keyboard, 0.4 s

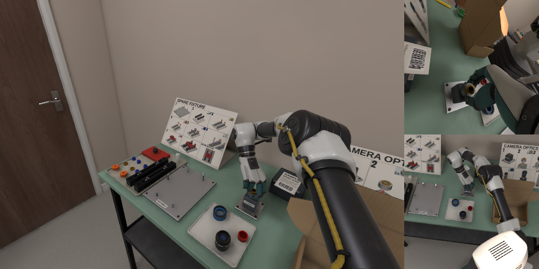R 207 477 490, 0 100 0, 27 0 -96, 26, tips 13 25 124, 24 67 125, 6 66 125, -10 42 56, -22 42 51. Base. Camera 1418, 2 45 89, 100 -4 0

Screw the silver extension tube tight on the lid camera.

> e45 x15 thumb 0 -1 0
